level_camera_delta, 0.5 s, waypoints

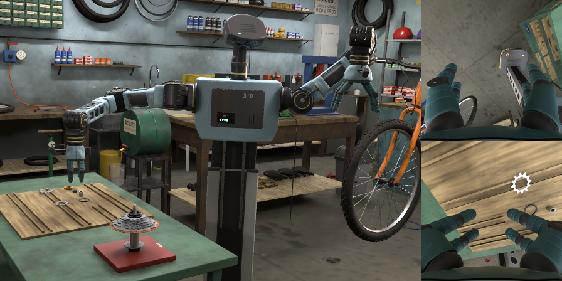R -466 471 1722, 0 100 -1, -31 1 95, 44, tips 19 -30 114, 19 30 114, -19 30 114, -19 -30 114. L 470 151 1581, 0 100 0, -100 0 3, 112, tips 19 66 131, 19 -66 131, -19 -66 131, -19 66 131. Base. Camera 595, 1 17 98, 100 -4 0

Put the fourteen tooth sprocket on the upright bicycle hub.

R370545661500477500501t500500500i500500500m500500500r500500500 L500500500 B500500500
